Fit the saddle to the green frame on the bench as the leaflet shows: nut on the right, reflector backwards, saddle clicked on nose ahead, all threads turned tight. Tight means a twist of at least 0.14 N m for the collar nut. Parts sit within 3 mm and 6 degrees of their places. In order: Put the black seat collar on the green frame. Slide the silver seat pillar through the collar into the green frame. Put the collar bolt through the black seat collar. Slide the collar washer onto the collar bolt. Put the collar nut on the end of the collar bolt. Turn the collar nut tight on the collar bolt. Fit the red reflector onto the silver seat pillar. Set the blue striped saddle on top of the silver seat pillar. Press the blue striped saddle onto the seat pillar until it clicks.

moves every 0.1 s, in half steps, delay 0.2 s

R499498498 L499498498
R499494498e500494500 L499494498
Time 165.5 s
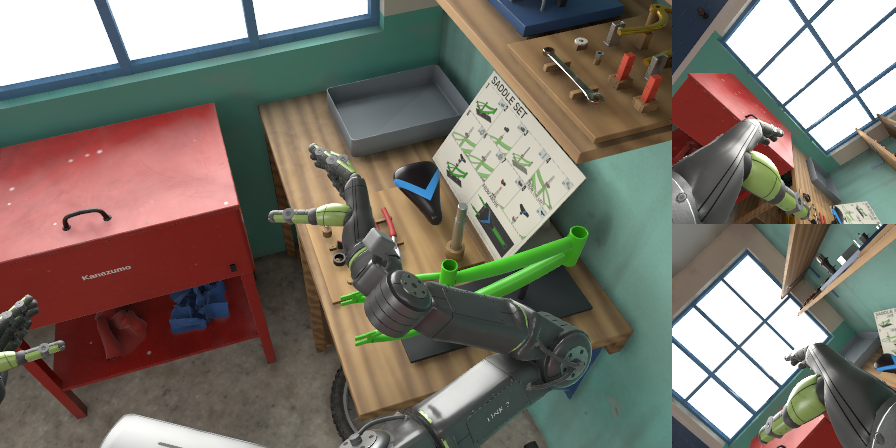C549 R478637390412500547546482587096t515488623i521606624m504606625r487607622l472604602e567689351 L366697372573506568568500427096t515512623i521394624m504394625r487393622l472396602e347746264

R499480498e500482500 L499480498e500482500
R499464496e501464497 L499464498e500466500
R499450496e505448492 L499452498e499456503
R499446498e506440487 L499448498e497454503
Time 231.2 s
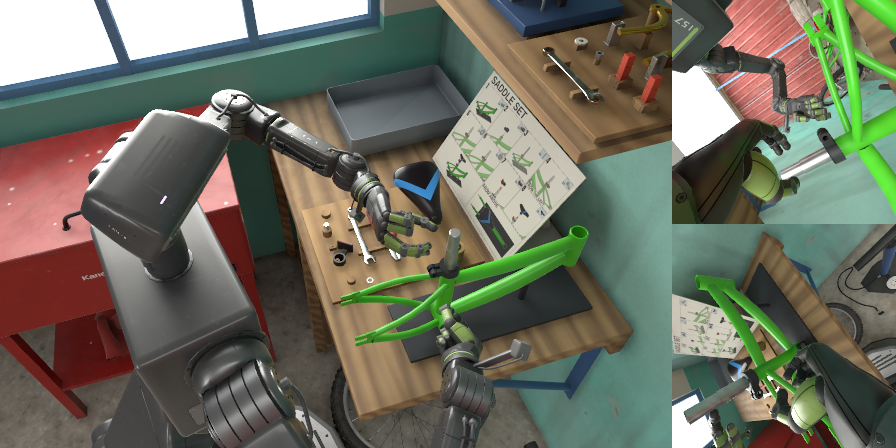C549 R540728394475506597543590506005t517532606i518561608m506544575r490540566l479539560e508720280 L528712422594509466533510594041t515481624i524426625m506425625r490460566l478461559e428689497

R488502547487502522500t500501499i500498499m500499500r500500499l501500500 L455544517487478527500
R489500543492500514500t501508497i501493497m500500499r500500498l501500499 L461540515487476527500
R489498539t500497503i499506503m500500502r500500501l500500501 L467532515487476527500
R492498523 L470528516487478527500
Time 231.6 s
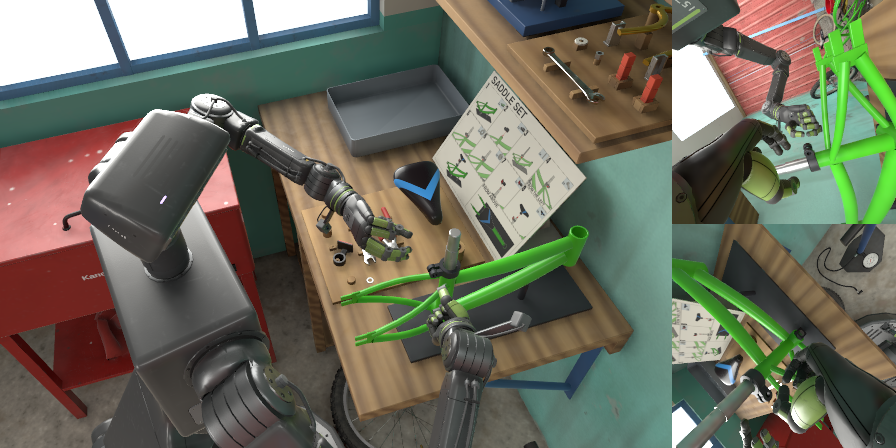C549 R538730404475510596528596497000t518536604i519556605m506543573r490540565l479539559e514724293 L518722427595526481512524596041t515481624i524426625m506425625r490460566l478461559e415693499

Rt499495503l500500501 L470528518487478528500
L469528519487476528500
L468528523487476527500
L468528528487476527500
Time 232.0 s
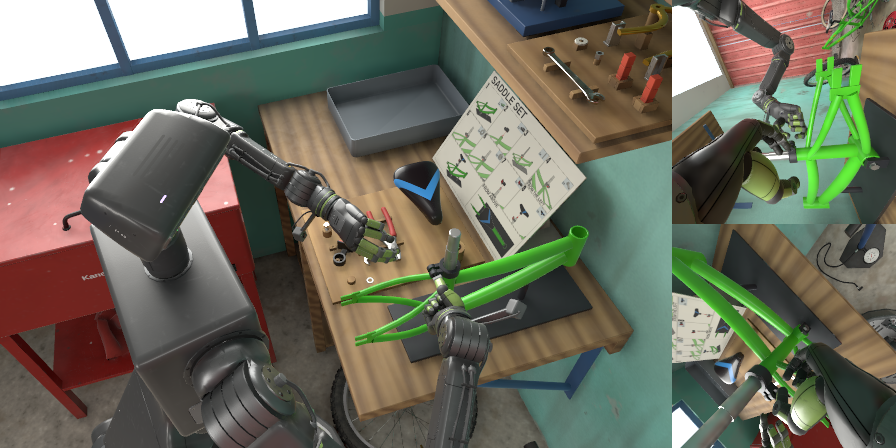C549 R537730408475510596528596497003t518534606i518561608m506544574r490540566l479539560e515725296 L513728431590543493492533594041t515481624i524426625m506425625r490460566l478461559e409695498

L467526532487476527500
L468526534487478527500
L468528538487478527500
L467528541487476528500
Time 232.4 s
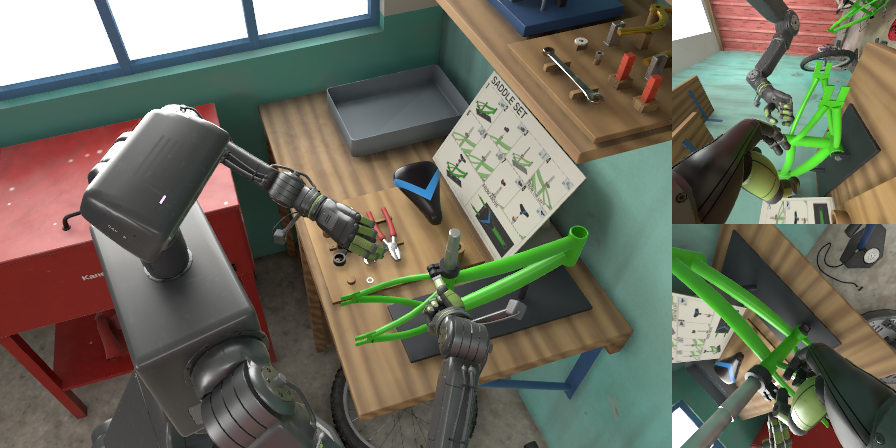C549 R537730408475510596528596497004t517533607i518561608m506544574r490540566l479539560e515725296 L505736439578562504466538586041t515481624i524426625m506425625r490460566l478461559e397697497

L465528543487476528500
L464528546487476527500
L464526551489476526500
L466524552489478526500
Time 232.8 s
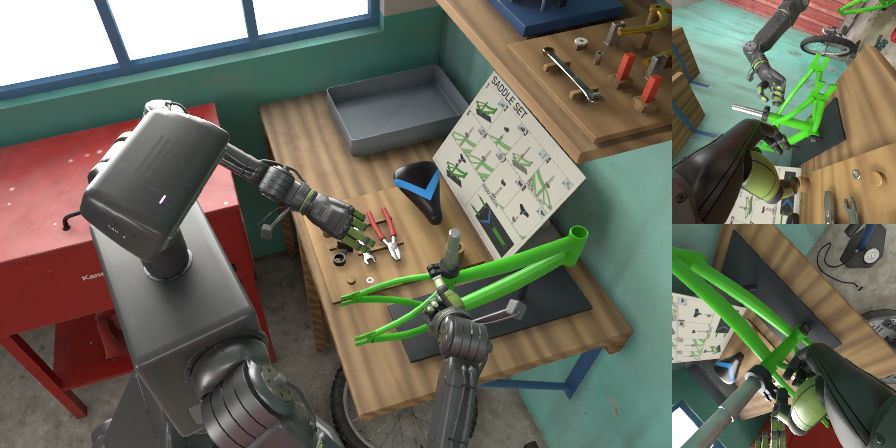C549 R537730408475510596528596497004t517533607i518561608m506544574r490540566l479539560e515725296 L497743449562578510443536574041t515481624i524426625m506425625r490460566l478461559e390692497

L468524551487478527500
L469524548487476528500
L471522546487476528500
L472520545487478527500
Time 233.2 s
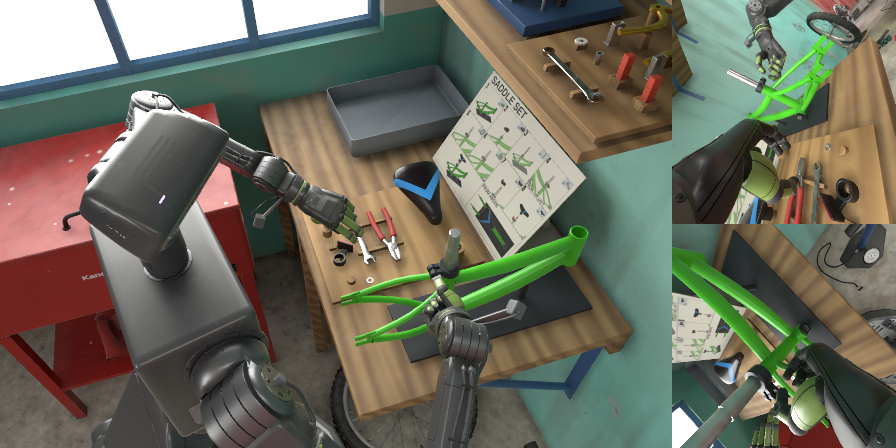C549 R537730408475510596528596497004t517533607i518561608m506544574r490540566l479539560e515725296 L489750461542590511424528559041t515481624i524426625m506425625r490460566l478461559e386686497

L471522548487478527500
L471522546487476528500
L472522545487476528500
L473522547487476527500
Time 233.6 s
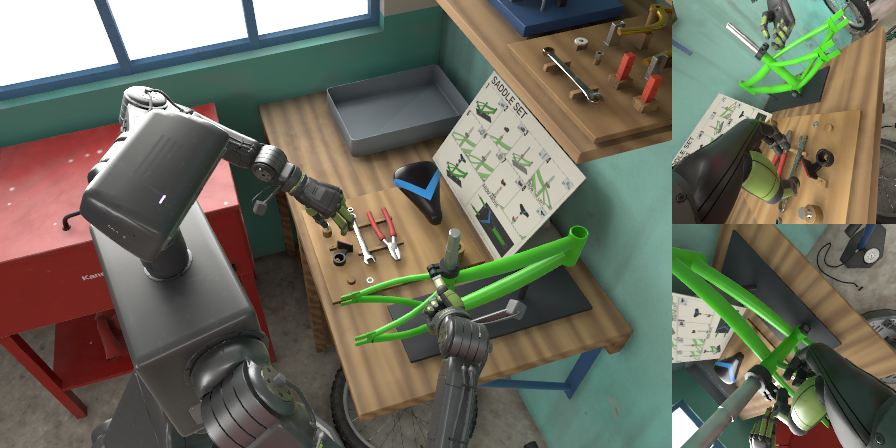C549 R537730408475510596528596497004t517533607i518561608m506544574r490540566l479539560e515725296 L483755470524597508412518544041t515481624i524426625m506425625r490460566l478461559e384684497

L473526547487478527500
L479530534491484521500
L488530518496490512500
L494520507
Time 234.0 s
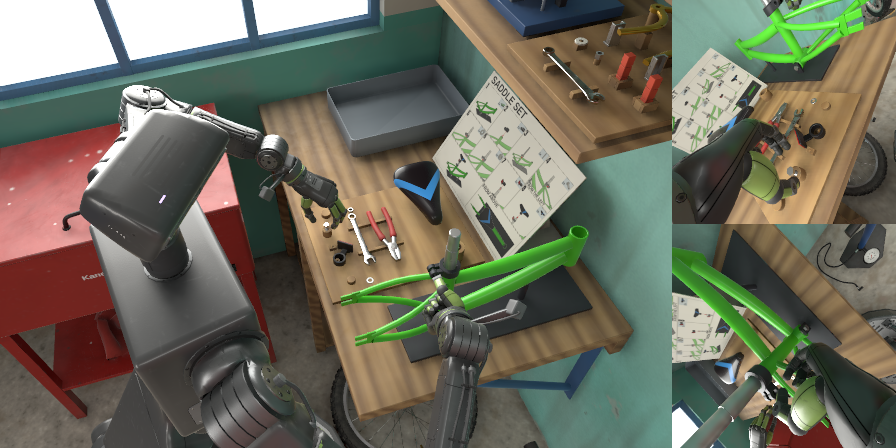C549 R537730408475510596528596497004t517533607i518561608m506544574r490540566l479539560e515725296 L476762480501600499404502527041t515481624i524426625m506425625r490460566l478461559e384684497

L498506501501498502500
hold
hold
hold
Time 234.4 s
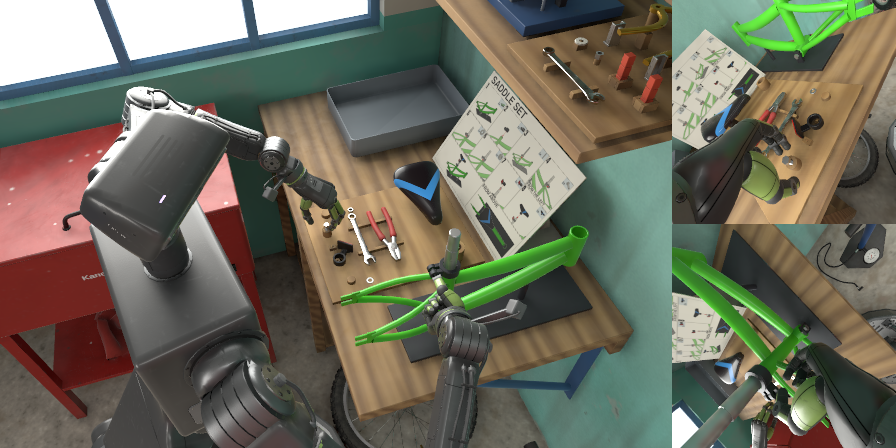C549 R537730408475510596528596497004t517533607i518561608m506544574r490540566l479539560e515725296 L475765482499600499403499524041t515481624i524426625m506425625r490460566l478461559e385685497

hold
hold
L500498496
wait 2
L499498498
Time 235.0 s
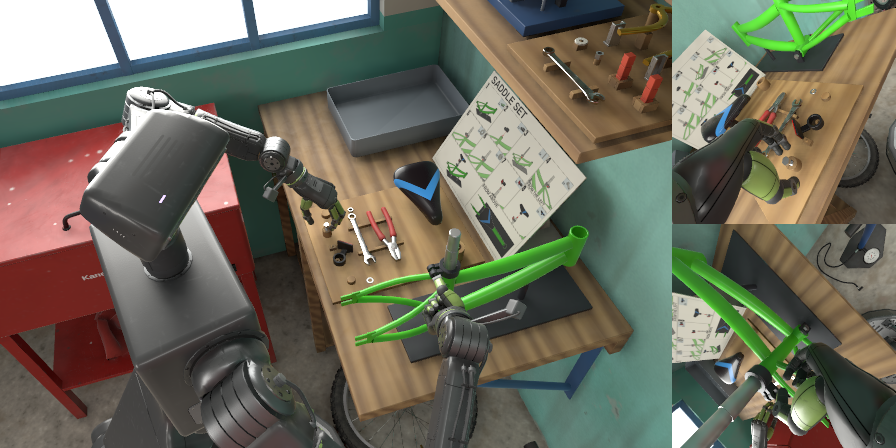C549 R537730408475510596528596497004t517533607i518561608m506544574r490540566l479539560e515725296 L476765481499600499403499524041t515481624i524426625m506425625r490460566l478461559e385685497

hold
Li499499500m500501500
Lt500506501i498492502m500508497
Lt500517502i496480502m499525479
Lt500526500i495473499m499528463
Lt500525498i494478497m500520457
Li495488497m501508473
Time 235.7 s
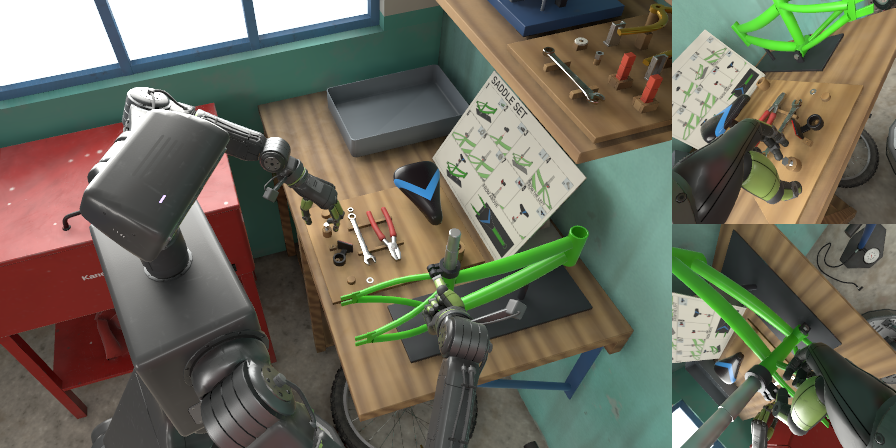C549 R537730408475510596528596497004t517533607i518561608m506544574r490540566l479539560e515725296 L476765481499600499403499524054t515497626i521407627m505449605r490460566l478461559e385685497

Lm501502485
hold
hold
Lt500486501i499510501
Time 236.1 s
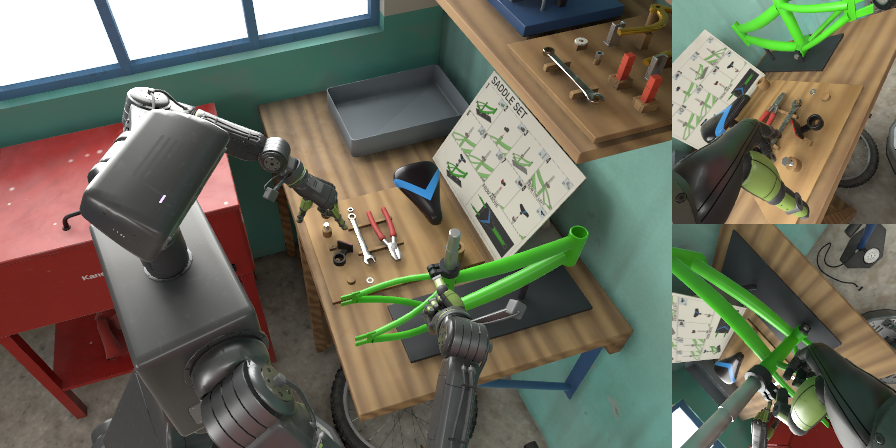C549 R537730408475510596528596497004t517533607i518561608m506544574r490540566l479539560e515725296 L476765481499600499403499524071t515512623i516395624m506457577r490460566l478461559e385685497

Lt500484500i499512501
Lt500486498i500513500
Lt500490493i500512491
Lt501488485i501513484
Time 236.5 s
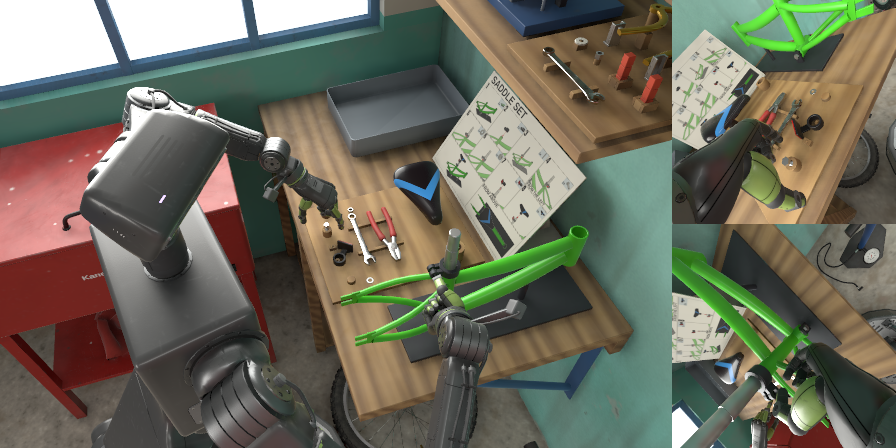C549 R537730408475510596528596497004t517533607i518561608m506544574r490540566l479539560e515725296 L476765481499600499403499524052t515498624i515406625m506457575r490460566l478461559e385685497

Lt501490485i501511484
Lt501489489i501510490
Lt500490495i501510497
Li501507499
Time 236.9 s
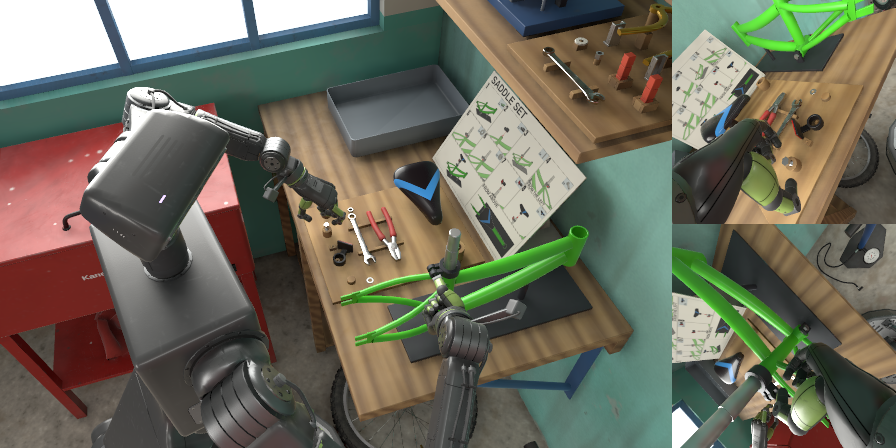C549 R537730408475510596528596497004t517533607i518561608m506544574r490540566l479539560e515725296 L476765481499600499403499524029t516484608i516423608m506457575r490460566l478461559e385685497

Lt500497500i500505500
Li500503500
hold
Lt501497500
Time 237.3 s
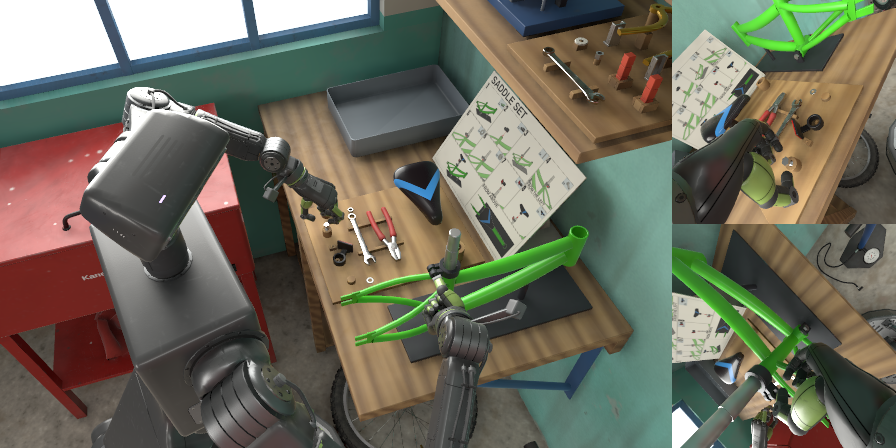C549 R537730408475510596528596497004t517533607i518561608m506544574r490540566l479539560e515725296 L476765481499600499403499524018t516477607i517431608m506457575r490460566l478461559e385685497

Lt500499499i500502499m500500499
Lt501495498i501506498m500500498r500500498l501500499
Lt500499499i500502499m500499500r501500500l501500500
L499496498499500498500t501495499i501505499m500500498r500500499l500500499
Lt500500501i499497501m500500501r500500501l500500501
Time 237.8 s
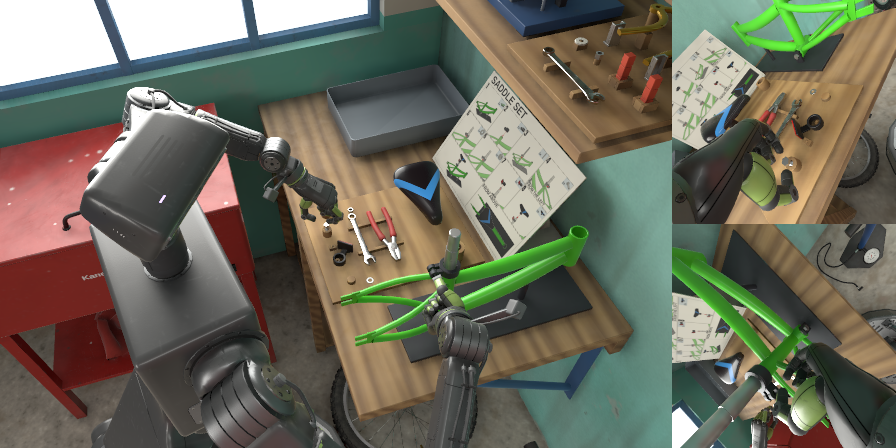C549 R537730408475510596528596497004t517533607i518561608m506544574r490540566l479539560e515725296 L476765481499600499403499524012t517473605i518436606m506457573r490460565l479461559e385685497

L499498498t500501501m500500501
Li499496501
hold
hold
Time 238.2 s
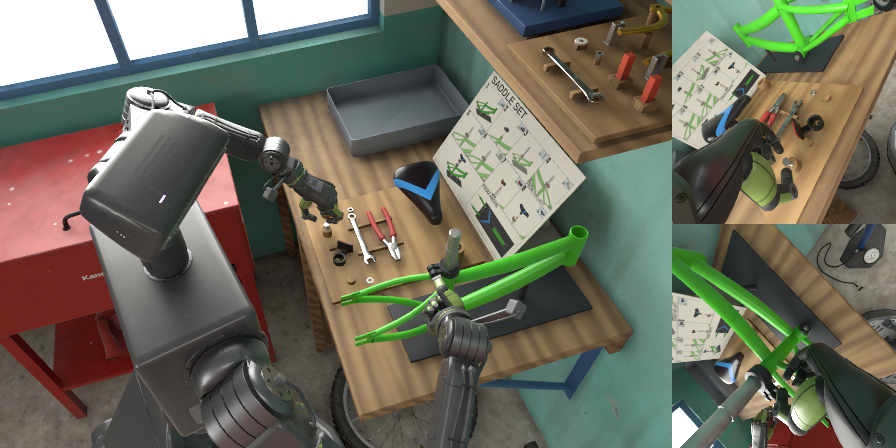C549 R537730408475510596528596497004t517533607i518561608m506544574r490540566l479539560e515725296 L476765481499600499403500524013t517473606i517433607m506457574r490460566l479461559e385685497

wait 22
L507512502
L516526507
L511530506
L505524502501498497500
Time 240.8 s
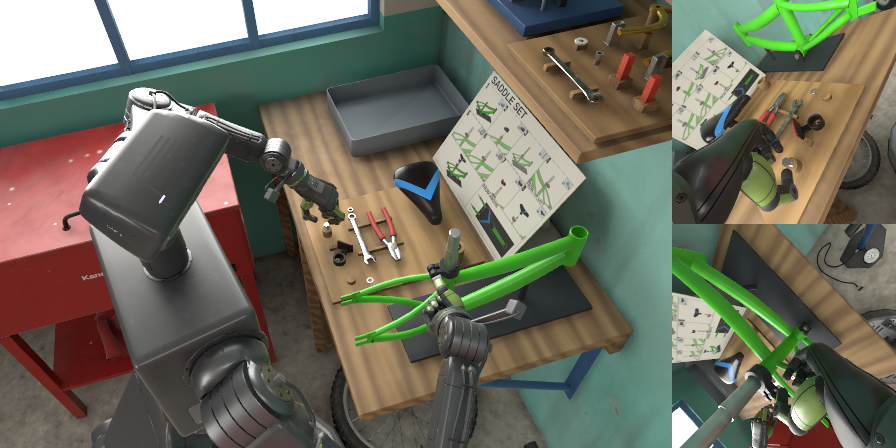C549 R537730408475510596528596497004t517533607i518561608m506544574r490540566l479539560e515725296 L477768482499600499403500524015t517474606i517432607m506457574r490460566l479461559e387687497

L500514500
L497502499500500500500
hold
Lt500495500i500505500
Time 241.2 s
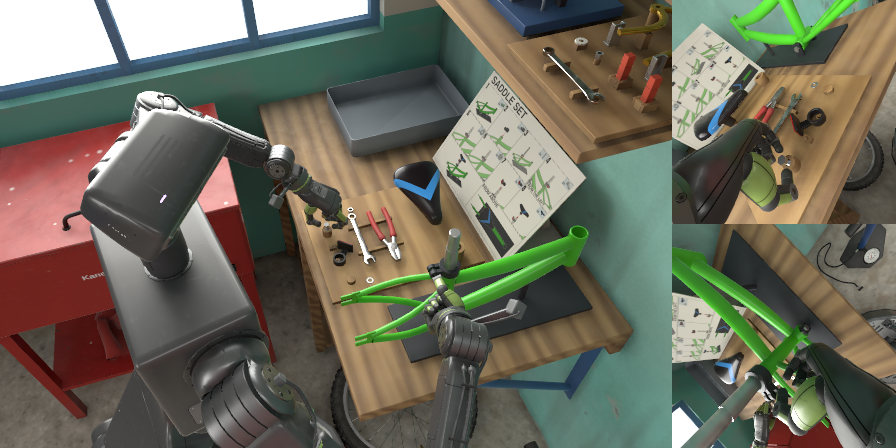C549 R537730408475510596528596497004t517533607i518561608m506544574r490540566l479539560e515725296 L478771483500600499403501524015t517474606i517432607m506457574r490460566l479461559e388688497

L501498497
hold
Li500505500
Lt500499500i500505500
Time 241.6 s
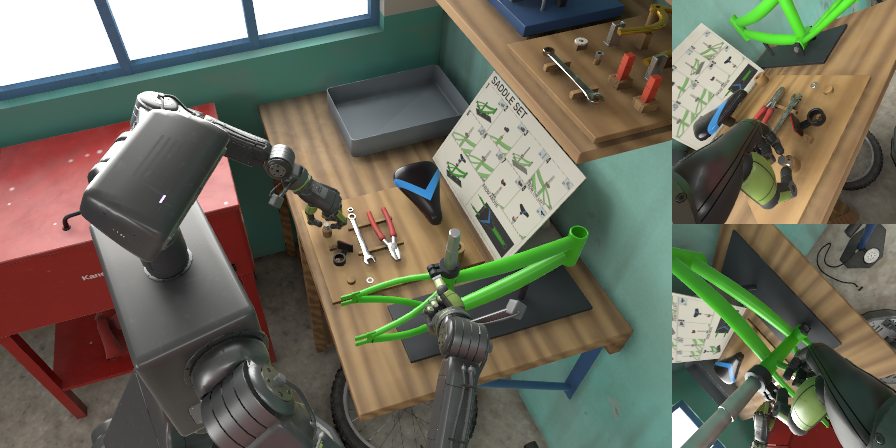C549 R537730408475510596528596497004t517533607i518561608m506544574r490540566l479539560e515725296 L478771483500600499403500524009t517470607i518436608m506457574r490460566l479461559e389688497

Lt500499500
Lt501497500i501505500
Lt500497500i500505500
Lt500499500i500501500
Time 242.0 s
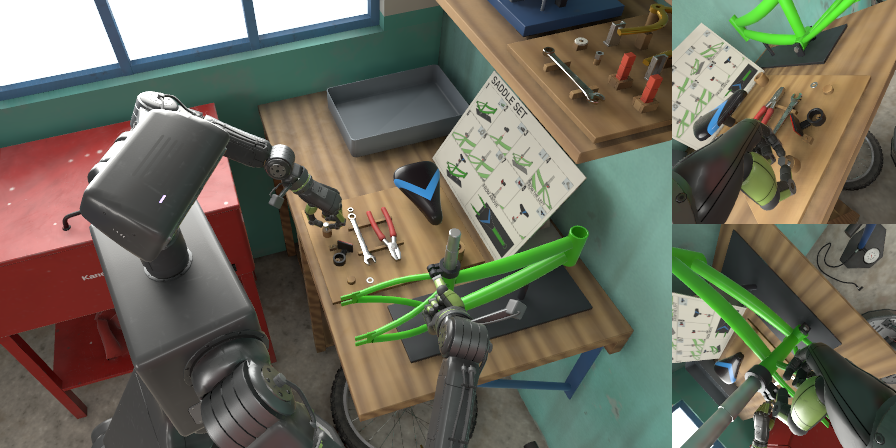C549 R537730408475510596528596497004t517533607i518561608m506544574r490540566l479539560e515725296 L478771482500600499403500524004t517468607i518441608m506457574r490460566l479461559e389688497

Lt500498498i500502498m500500499
Lt501495496i501505496m500500497r500500497l500500497
Lt501493496i501507496l501500497
Lm500500497r500500497
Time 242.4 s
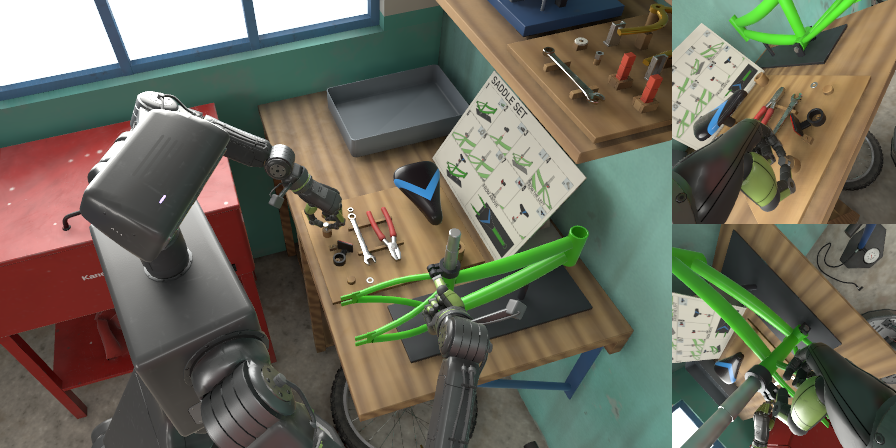C549 R537730408475510596528596497004t517533607i518561608m506544574r490540566l479539560e515725296 L478771483500600499403500524002t517466606i518442608m506457573r490460565l479461559e389688497

Lt500493498i501508497m500500497r500500497l501499498
Lm500500497l500500498
Lm500500497r500500497l500500498
Lt501493497m500500497r500500497l500500498
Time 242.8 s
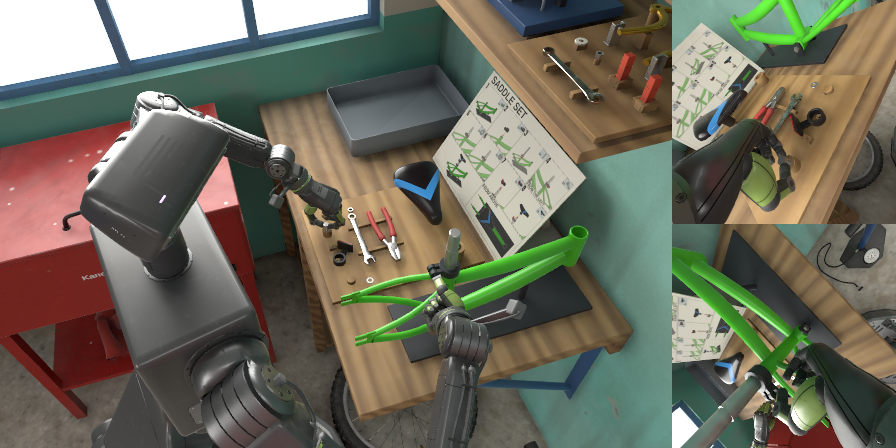C549 R537730408475510596528596497004t517533607i518561608m506544574r490540566l479539560e515725296 L478771483500600499403500524001t517466606i518443608m506456569r490460561l479460555e389688497

L499492498
L499472498m500500497r500499497l500499498
L499452498500498500500
L505446492493494505500
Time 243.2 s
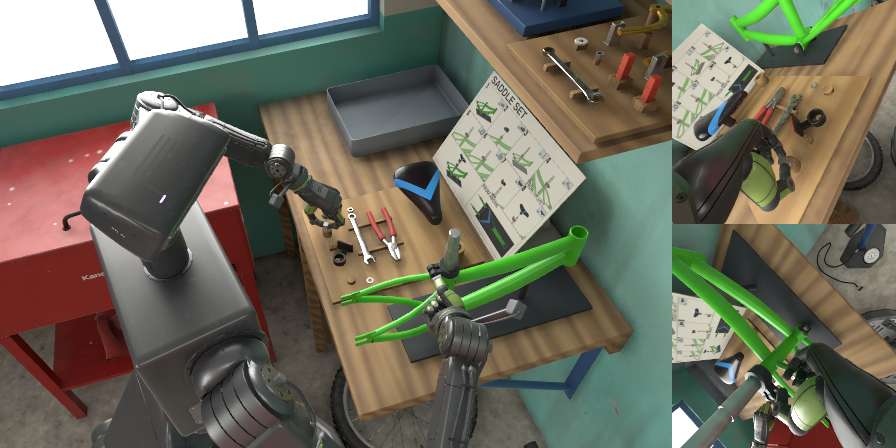C549 R537730408475510596528596497004t517533607i518561608m506544574r490540566l479539560e515725296 L478769483500600499403500524001t517466606i518443608m506456566r490460559l479460553e388687497

L514452486487486511500m500499498r499499499l500499498
L527462475482480515500
L535468469479478517500
L534474467475478518500r500499499
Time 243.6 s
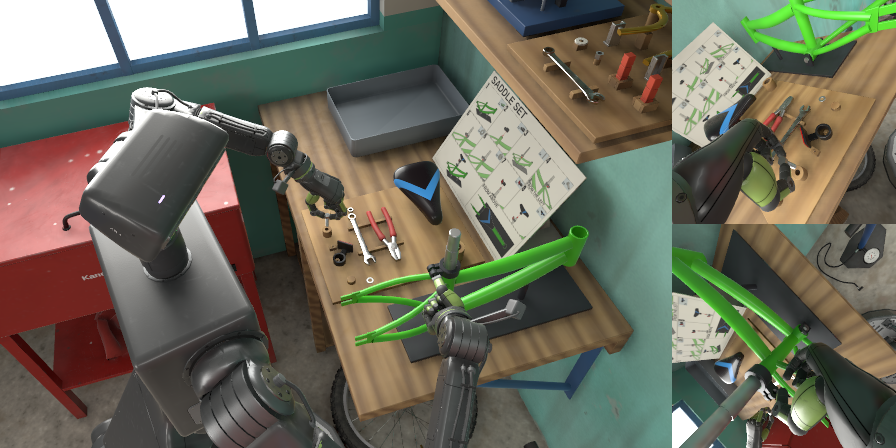C549 R537730408475510596528596497004t517533607i518561608m506544574r490540566l479539560e515725296 L480760480495600492401496517002t517466606i518443608m506456564r490459557l478459551e388686498

L531476469476476516500
L531478471477476518500
L530478471477476518500
L530478471477476518500
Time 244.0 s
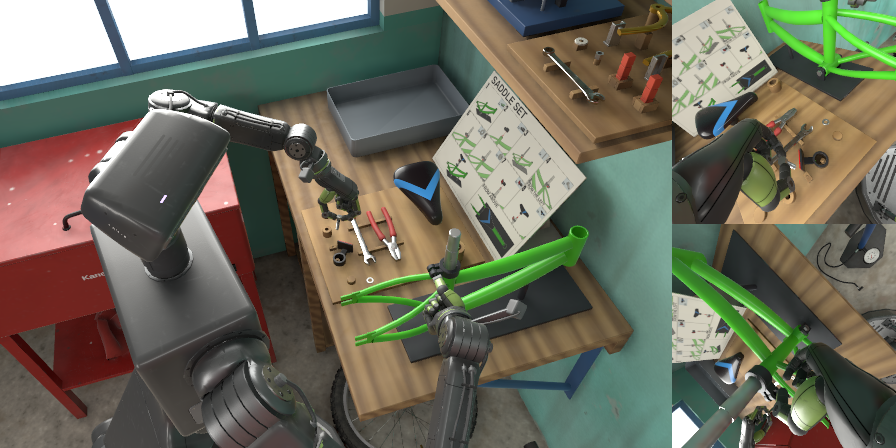C549 R537730408475510596528596497004t517533607i518561608m506544574r490540566l479539560e515725296 L488754472484594470402483499002t517466606i518443608m506455563r490458556l478458551e399689499

L531480471477476518500
L531480469477476518500
L529480469477476518500
L529480469477476518500
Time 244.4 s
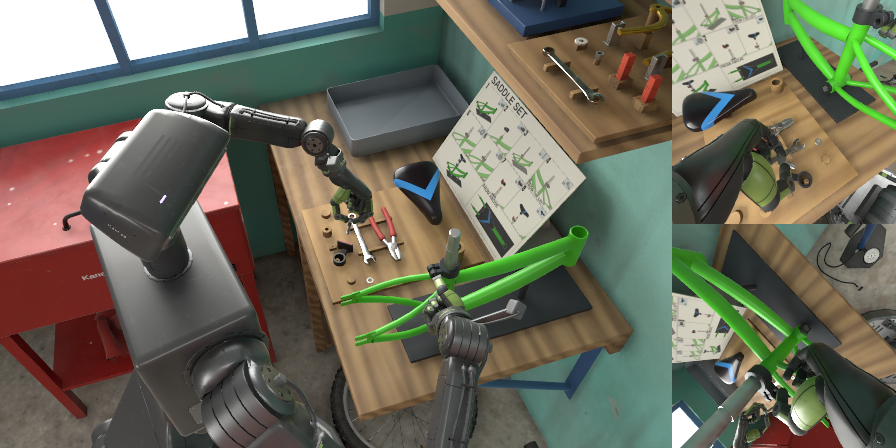C549 R537730408475510596528596497004t517533607i518561608m506544574r490540566l479539560e515725296 L495750465478584451406468486002t517466606i518443608m506455563r490458556l478458551e408691499

L530480471477476518500
L528480472476476516500
L527480470476476516500
L527482470479476517500
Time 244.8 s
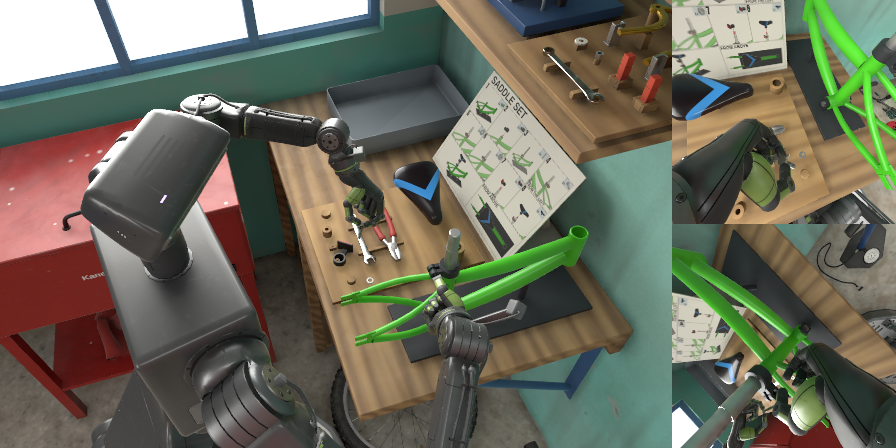C549 R537730408475510596528596497004t517533607i518561608m506544574r490540566l479539560e515725295 L502745459479571433416452476002t517466606i518443608m506455563r490458556l478458551e415693499

L527482470477476518500
L526480468477476518500
L527482470477476518500
L527482470477476518500
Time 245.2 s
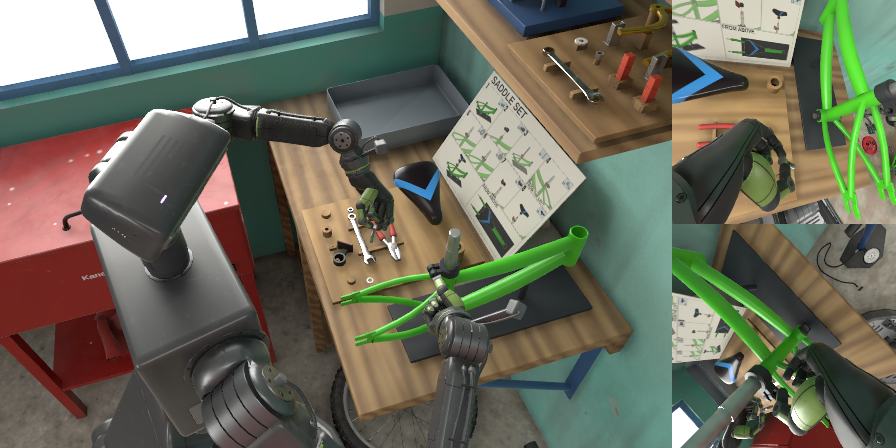C549 R537730408475510596528596497004t517533607i518561608m506544574r490540566l479539560e515725295 L508741452484555418428437471002t517466606i518443608m506455563r490458556l478458551e422694498

L526482468477476518500e526500494
L526480468477476518500
L526480468477476518500
L524482469476476516500
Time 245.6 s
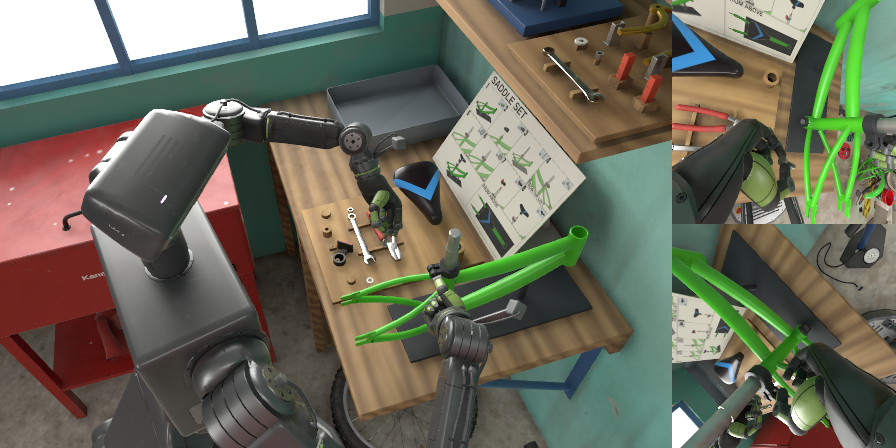C549 R537730407475510596528596497004t517533607i518561608m506544574r490540566l479539560e515725295 L515737445494538408443423472002t517466606i518443608m506455563r490458556l478458551e427695496

L524482469476476516500
L524482469477476518500
L526482466477476518500
L526482466477476518500
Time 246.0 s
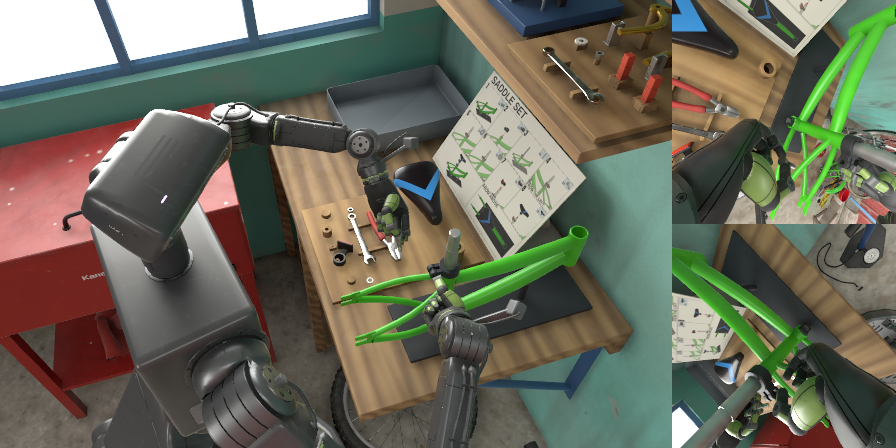C549 R537730407475510596528596497004t517533607i518561608m506544574r490540566l479539560e515725295 L521733438507521402459412478002t517466606i518443608m506455563r490458556l478458551e431696495

L524480467477476518500
L522482468477476518500
L520484464478478515500
L518488463487486510500
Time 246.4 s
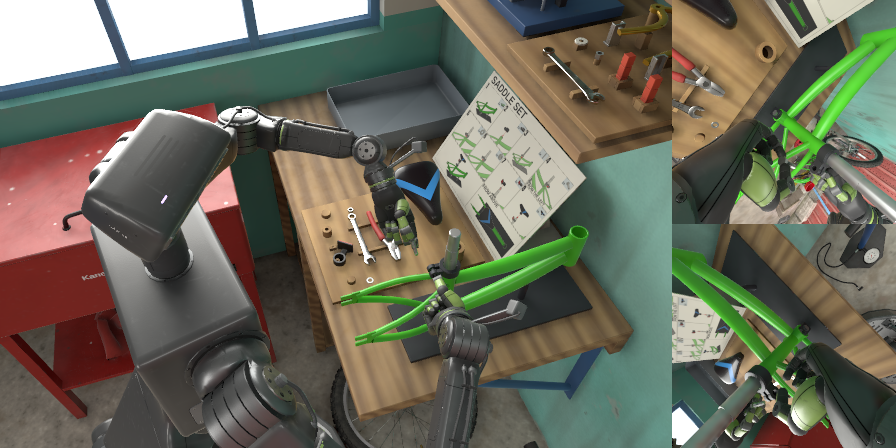C549 R537730407475510596528596497004t517533607i518561608m506544574r490540566l479539560e515725295 L527729431521508403473405487002t517466606i518443608m506455563r490458556l478458551e434698493

L514492464e523494493
L508496477
L502498493500500500500
hold
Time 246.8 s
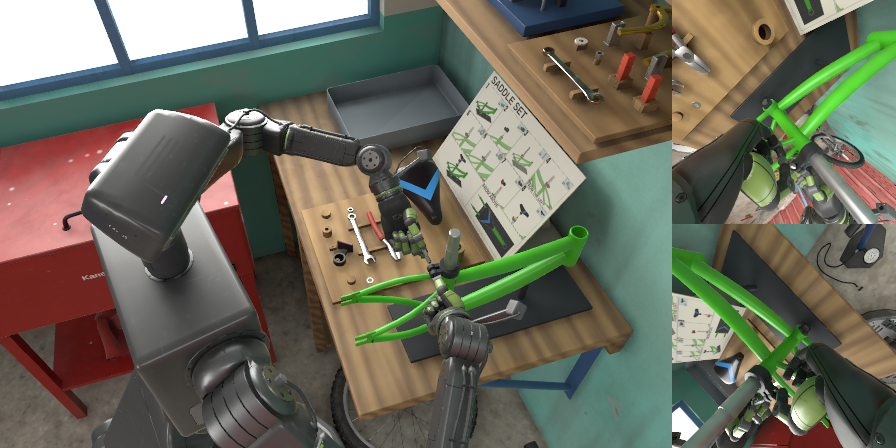C549 R537730407475510596528596497004t517533607i518561608m506544574r490540566l479539560e515725295 L531727424529501404480402493002t517466606i518443608m506455563r490458556l478458551e439698492

hold
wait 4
L496498501
hold
hold
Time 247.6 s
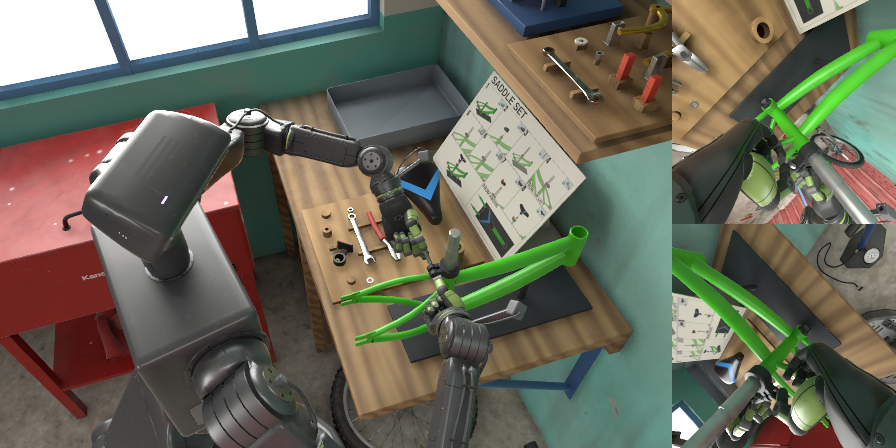C549 R537730407475510596528596497004t517533607i518561608m506544574r490540566l479539560e515725295 L531727424529501404480402493002t517466606i518443608m506455563r490458556l478458551e439698492

L497498499
hold
R496498501500502500500 Lt502493497i502508495r500499500
R491496514500506500500 L499500498502502495500
R484494525501510502500 L501502497503504490500
R486494525501510502500 L501504497502504489500
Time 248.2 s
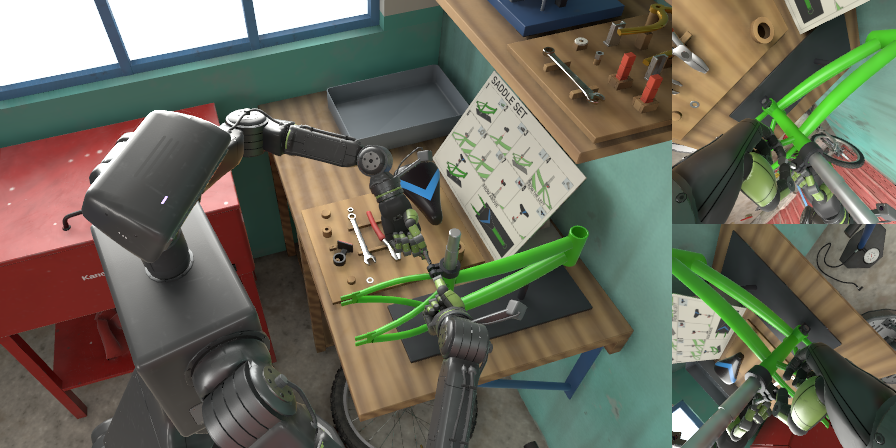C549 R537730408476510597528596497004t517533607i518561608m506544574r490540566l479539560e515725297 L531727424529501404480402493002t518466606i519443608m506455563r490457556l478458551e438698492

R490496519 L502502499502504489500
R495498508
L499498498
hold
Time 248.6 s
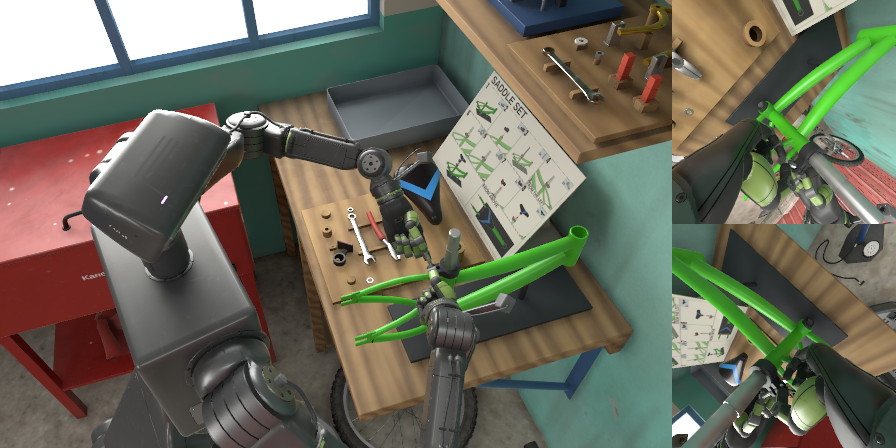C549 R535729413481509598527596496004t517533607i518561608m506544574r490540566l479539560e515727300 L532728424526501403472404492002t518466606i519443608m506455563r490457556l478458551e438700491

hold
hold
L500498494
Ri499500501 L500498489
L499498487
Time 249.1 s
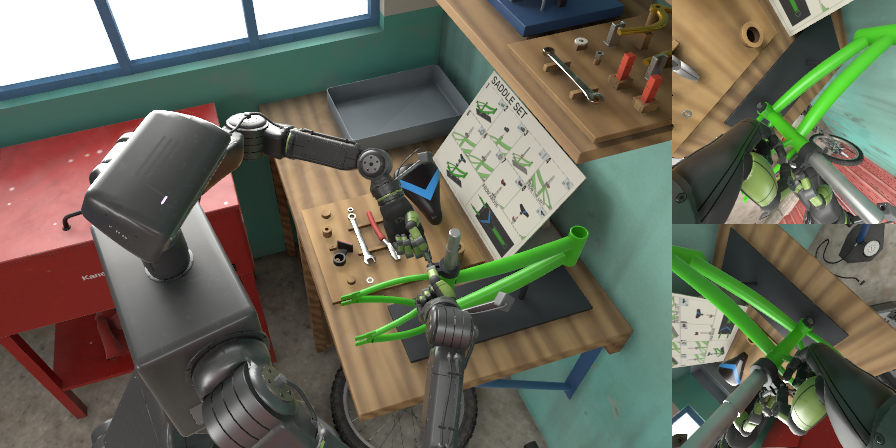C549 R535729413481510598527596496003t517533607i518560608m506544574r490540566l479539560e515727300 L532728424526501404472404492002t518466606i519443608m506455563r490457556l478458551e439700491

L499498487
L500496489
L500496489
L500498489
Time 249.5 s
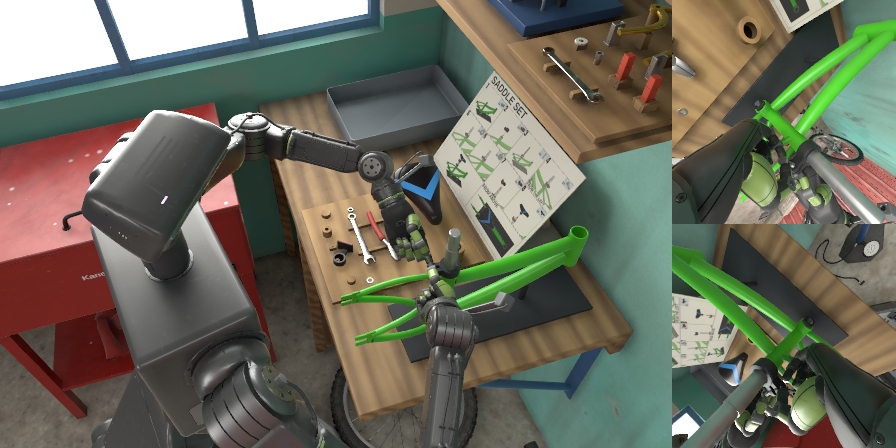C549 R535729413481510598527596496004t517533607i518560608m506544574r490540566l479539560e515727300 L532728421526501403472404492002t518466606i519443608m506455563r490457556l478458551e439700490

L502498489
L502498489
L499498487
L499498487
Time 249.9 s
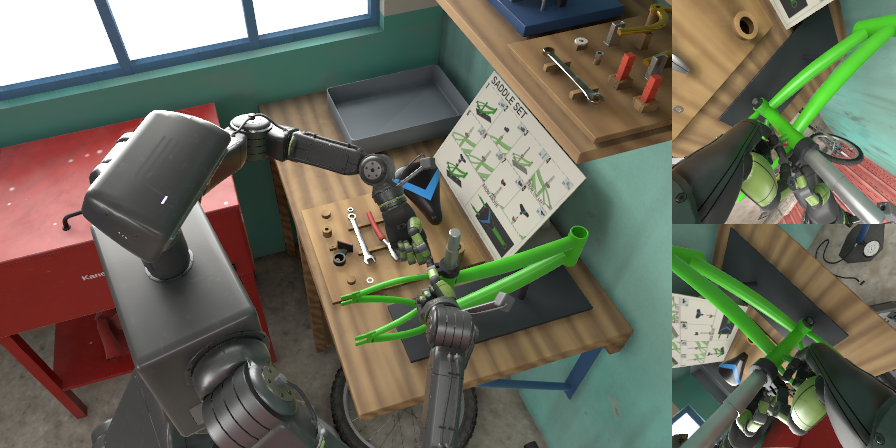C549 R535729413481510598527596496004t517533607i518560608m506543574r490540566l479539560e515727300 L533728419526501403472404492002t518466606i519443607m506455563r490457556l478458551e441700490

L500498489
L500498489
L498498490
Ri500500499
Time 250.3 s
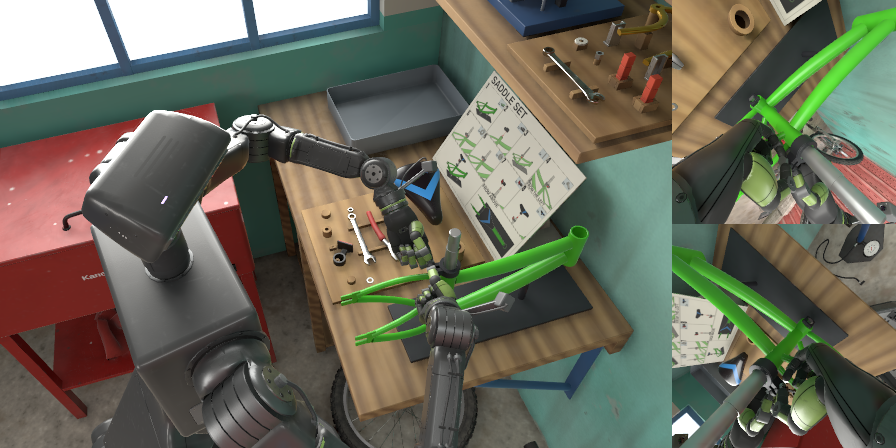C549 R535729413481510598527596496004t517533607i518560608m506543574r490540566l479539560e515727300 L533728416526501404472404492002t518466606i519443607m506455563r490457556l478458551e442700489

hold
hold
Lt500497499i500504498
Rt501499501 Lt500501500i500501500
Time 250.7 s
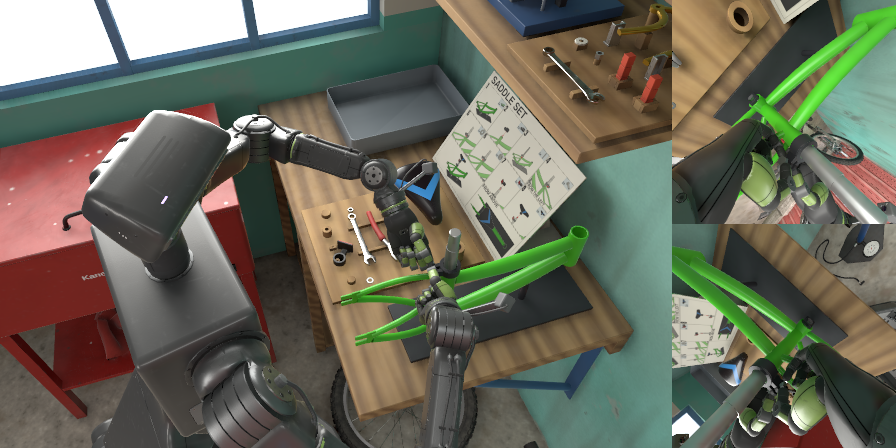C549 R535729413481510598527596496003t517534606i518560608m506544574r490540566l479539560e515727300 L533728416526501404472404492002t518466606i519443607m506455563r490457556l478458551e442700489

Lt500502500i500498500
Lt500505501i500496500
Lt500504500
hold
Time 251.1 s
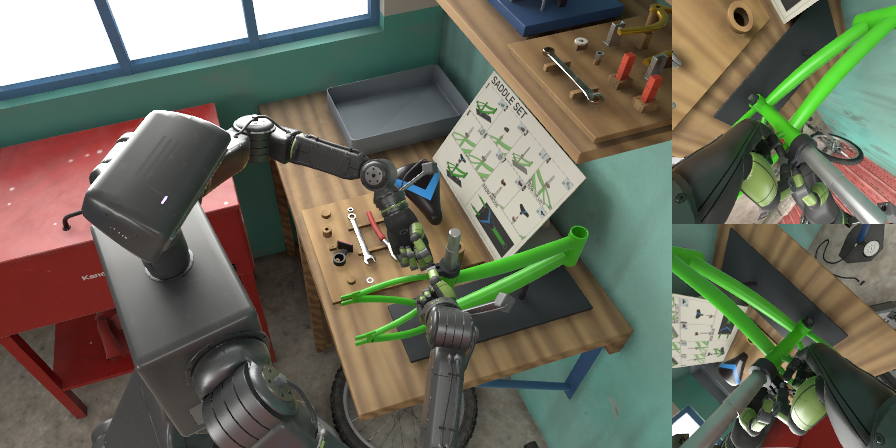C549 R535729413481510598527596496003t518533606i518560608m506544574r490540566l479539560e515727300 L533728416526501404472404492005t518468606i519441607m506455563r490457556l478458551e442700489

L499498498t500501500i500498500
L499498498t500499500i500498501
R500498494 L497498503
R504498481 L493498516
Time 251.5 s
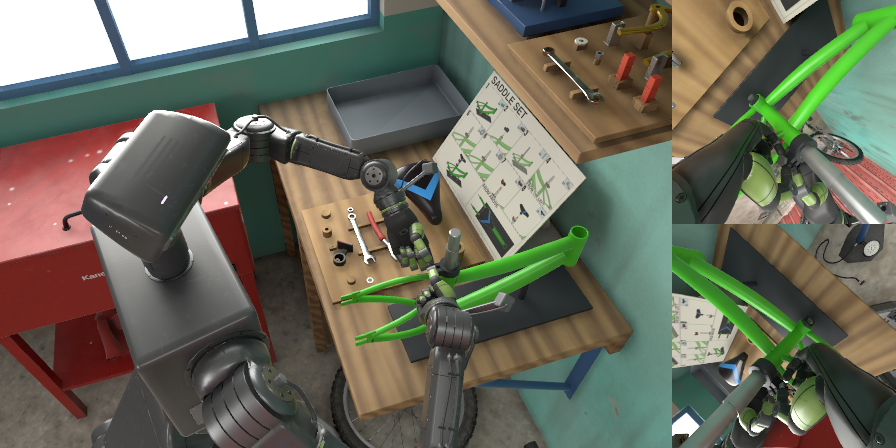C549 R535729413481510598527596496003t518533606i518560608m506544574r490540566l479539560e515727300 L533728415526501404472404492008t518470606i519439607m506455563r490457556l478458551e442700489

R505496470499500498500t499493500i499507500 L488498530i500498500m500500501r500501501l500500501
R504496462499498496500 L485494544i499499500m500501505r500502503l500501503
R489488466495492491500 L483476550i499499500m500502507r500503504l501503504
R465474477489482483500 L484448551m500501507r500501506l500501504
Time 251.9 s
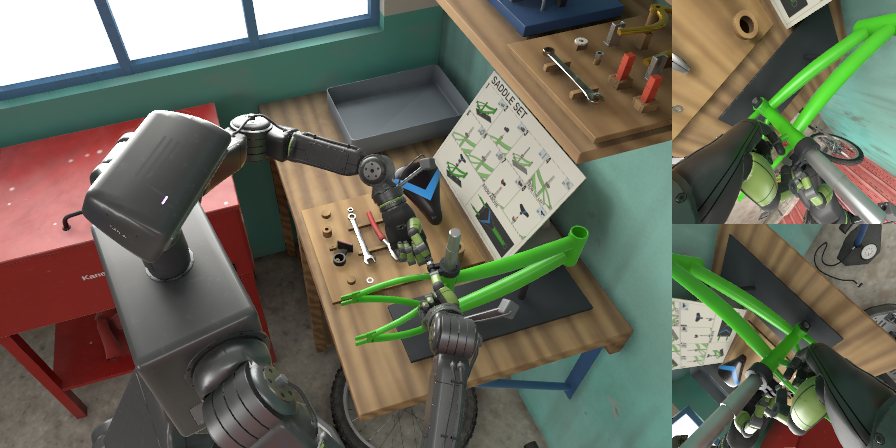C549 R536729408481510598527596495008t518530607i518564608m506544574r490540566l479539560e514726297 L532728420526501404472404492008t518469606i519437608m506455564r490457557l478458551e440700490

R449466490486478475500 L485428549m500500506r500501505l500501502
R444466498486478475500 L486418546l500500502e483458517
R445468507486478475500 L485416544m500500503r500500502e482458515
R447472514485476473500 L485418544r500500502l501500502e485464512
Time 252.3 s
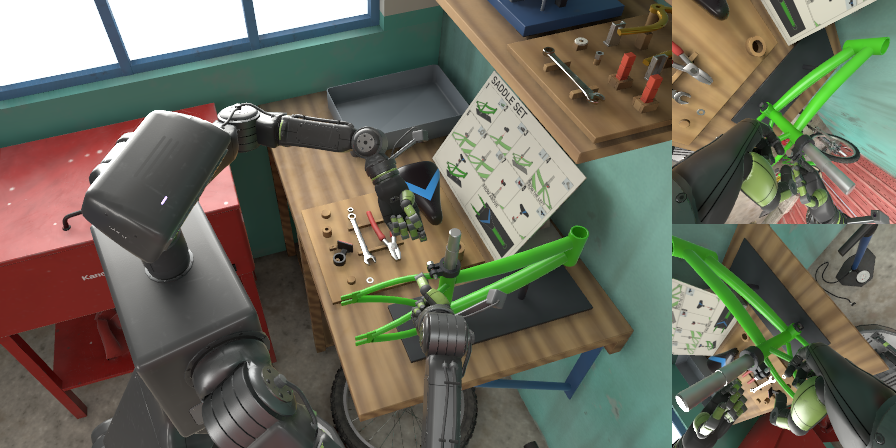C549 R527723404470523592543590492014t517526607i517567608m506544574r490540566l479539560e518721294 L529714432527501404472404492008t518469606i518437608m506457573r490460563l478461556e434693495

R449476522485476473500 L489432537m500500501r500500502e490472508
R448480531485476473500 L491448527r500500502l500500502
R449484539485476473500 L492468514l500500502
R445486547485476473500 L496486506
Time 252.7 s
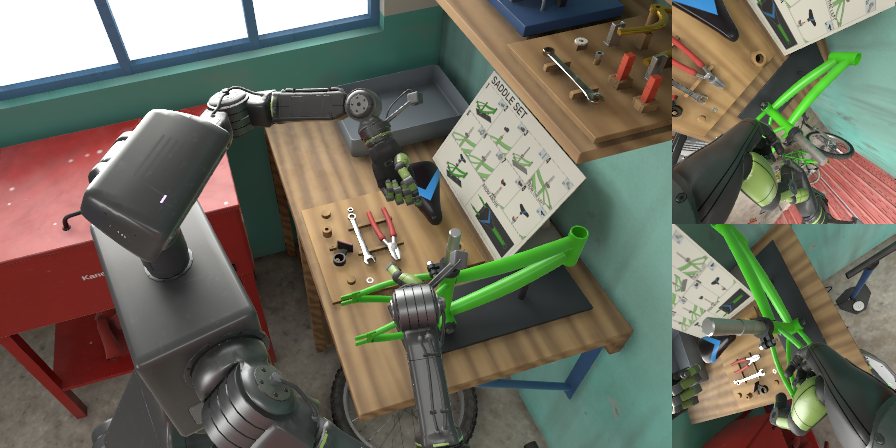C549 R517719407461538584559580491014t517526607i517567608m506544574r490540566l479539560e523718302 L527701440527501404472404491008t518469606i518437608m506457574r490460565l479461557e431688497

R445488551486476475500
R448492554486476475500
R454498552486478475500
R461502548485478473500
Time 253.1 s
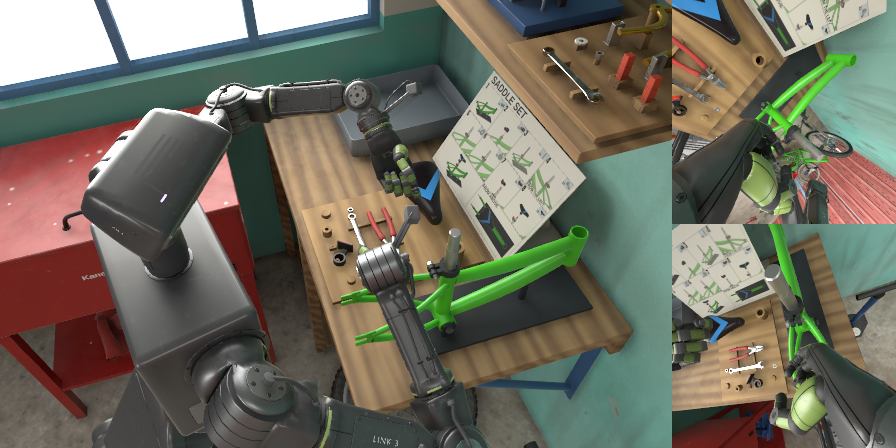C549 R504717420455557569576565496014t517526607i517567608m506544574r490540566l479539560e530713328 L526698442526501404472404492008t518469606i518437608m506457574r490460566l478461559e431686497

R467508543485476473500
R474514538486476475500
R480522536486478475500e503460552
R483528533485478473500e508448544
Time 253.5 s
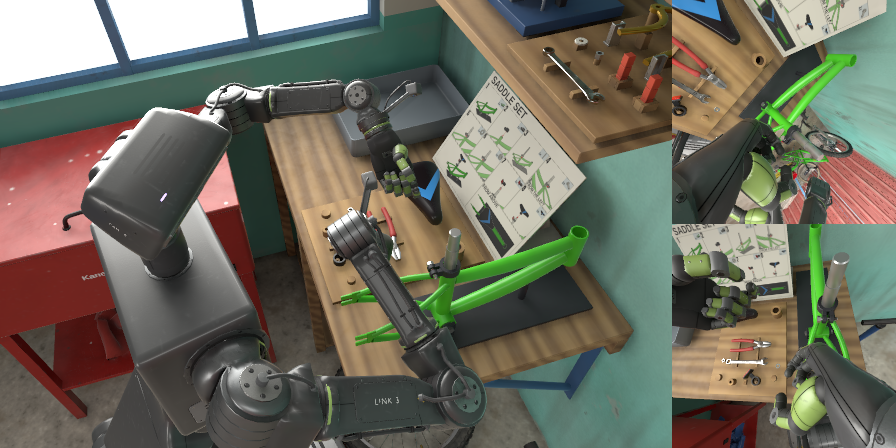C549 R497720429457572554587549505014t517526607i517567608m506544574r490540566l479539560e530707344 L526698442526501404472404492008t518469606i518437608m506457574r490460566l478461559e431686497

R488534530485476473500e501460540
R494540528486476475500e493480537
R499548524486478475500e491492531
R502554523485478473500e491496527
